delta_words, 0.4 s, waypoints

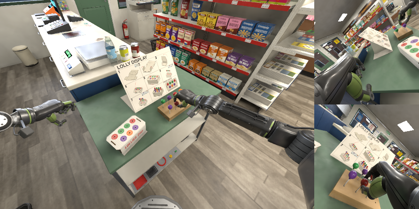R 115 502 498, -27 89 36, -53 -45 71, 10, tips 15 29 124, 16 64 125, 7 44 64, -10 41 58, -21 41 52. L -405 454 365, 18 93 33, -44 37 -82, 28, tips 16 -17 107, 16 -77 108, 6 -44 74, -10 -41 66, -22 -39 59. Base. Camera 1381, 0 72 69, 100 0 0

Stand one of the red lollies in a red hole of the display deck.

R up 17 tipaway 0 close 10t501510498i501491497m500501498r500502498l500501499 L right 0 tipaway 0 open 1t499500500i500501500m500500500r500499499l500499499 B500500500
